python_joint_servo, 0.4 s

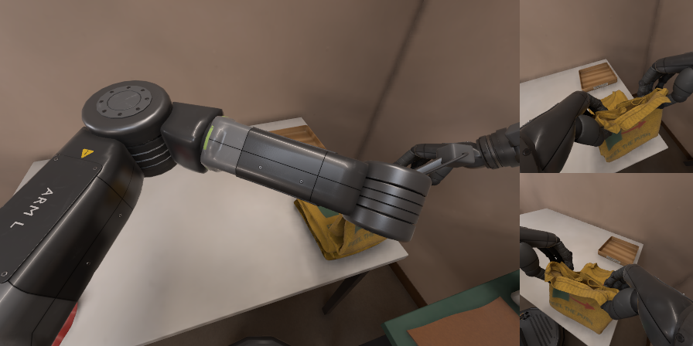R joints 76 83 -66 108 114 -62 4, 414 -309 988, -23 39 -89, 90 43 -5, 7, tips 16 43 122, 21 67 124, 4 63 125, -12 71 121, -28 64 109. L joints 102 -9 -92 104 55 -90 140, 375 -208 987, 8 -45 -89, -96 -27 5, 9, tips 15 -42 122, 21 -63 125, 4 -71 124, -12 -63 122, -27 -66 109. Torso joints 259. Base. Head 0 42. Camera 110 -4 1349, 70 0 -72, 0 -100 0
right.servo_j([1.334, 1.448, -1.157, 1.887, 1.998, -1.078, 0.073])
right.gripper.move(0.007)
right.move_thumb(0.016, 0.043, 0.122)
right.move_index(0.021, 0.067, 0.124)
right.move_middle(0.004, 0.063, 0.125)
right.move_ring(-0.012, 0.071, 0.121)
right.move_little(-0.028, 0.064, 0.109)
left.servo_j([1.787, -0.151, -1.602, 1.810, 0.962, -1.566, 2.438])
left.gripper.move(0.009)
left.move_thumb(0.015, -0.042, 0.122)
left.move_index(0.021, -0.063, 0.125)
left.move_middle(0.004, -0.071, 0.124)
left.move_ring(-0.012, -0.063, 0.122)
left.move_little(-0.027, -0.066, 0.109)
torso.move(0.259)
base.move(0.000, 0.000, 0.000)
head.move(0.000, 0.732)

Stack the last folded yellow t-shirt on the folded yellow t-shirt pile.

right.servo_j([1.337, 1.356, -1.165, 1.815, 1.951, -1.108, 0.103])
right.gripper.move(0.005)
right.move_thumb(0.016, 0.044, 0.121)
right.move_index(0.021, 0.066, 0.124)
right.move_middle(0.004, 0.062, 0.125)
left.servo_j([1.750, -0.101, -1.609, 1.780, 0.953, -1.508, 2.381])
left.gripper.move(0.006)
left.move_thumb(0.016, -0.044, 0.122)
left.move_index(0.021, -0.061, 0.124)
left.move_ring(-0.012, -0.064, 0.122)
head.move(-0.003, 0.731)
